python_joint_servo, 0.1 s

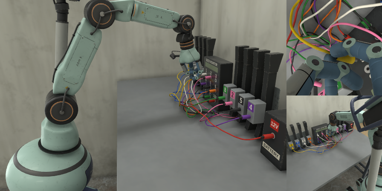R joints -13 13 82 -4 62 4, 534 115 158, 21 3 -98, 96 17 21, 14, tips 0 28 103, 8 -2 134, -8 -2 134. Torso joints 140. Base. Camera 200 -850 447, 9 94 -33, 99 -12 -6
arm.servo_j([-0.231, 0.219, 1.434, -0.068, 1.081, 0.077])
arm.gripper.move(0.014)
arm.move_thumb(0.000, 0.028, 0.103)
arm.move_index(0.008, -0.002, 0.134)
arm.move_middle(-0.008, -0.002, 0.134)
torso.move(0.140)
base.move(0.000, 0.000, 0.000)

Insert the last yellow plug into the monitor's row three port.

arm.servo_j([-0.232, 0.284, 1.358, -0.103, 1.097, 0.238])
arm.gripper.move(0.015)
arm.move_index(-0.009, -0.004, 0.123)
arm.move_middle(0.009, -0.004, 0.123)
